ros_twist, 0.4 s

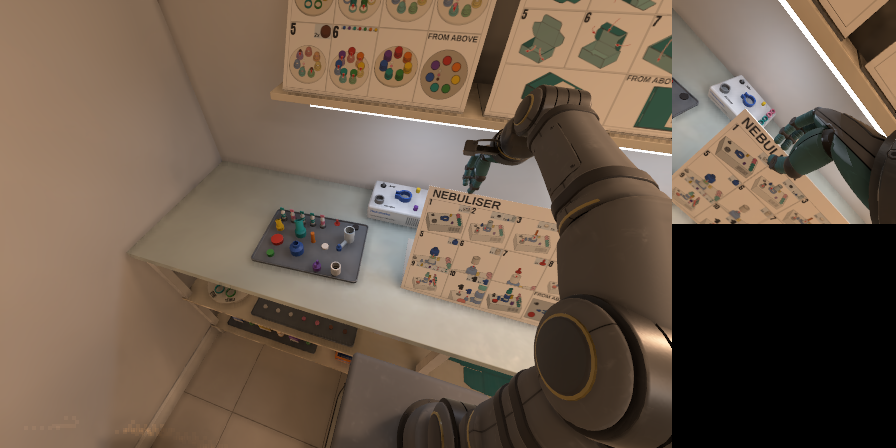R 501 24 313, -10 1 -99, 99 6 -10, 16, tips 13 26 103, 20 54 105, 5 55 104. Base. Head 17 49. Camera 14 182 662, 63 19 -75, 29 -96 0

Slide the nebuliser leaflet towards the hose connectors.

twist: {linear: {x: 0.057, y: 0.077, z: -0.035}, angular: {x: -0.03, y: 0.19, z: -0.13}}
gripper: {position: 0.025}
thumb: {thumb_x: -0.002, thumb_y: -0.013, thumb_z: 0.004}
index: {index_x: 0.001, index_y: 0.007, index_z: 0.002}
middle: {middle_x: 0.000, middle_y: 0.007, middle_z: 0.003}
cmd_vel: {linear: {x: 0.000, y: 0.000}, angular: {z: 0.000}}
head: {pan: 0.00, tilt: 0.00}
